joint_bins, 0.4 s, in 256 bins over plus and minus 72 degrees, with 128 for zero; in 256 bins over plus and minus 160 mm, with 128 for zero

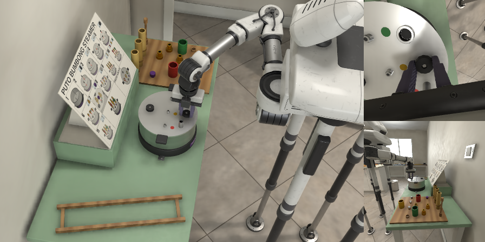R joints 88 103 -90 141 -82 80 146, 534 -90 143, 0 0 -100, -100 6 0, 29. Torso joints 623. Base. Camera 422 1044 1481, 7 -63 -77, -98 -17 5

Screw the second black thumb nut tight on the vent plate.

127 130 127 128 129 127 160 92 128 128 128 128
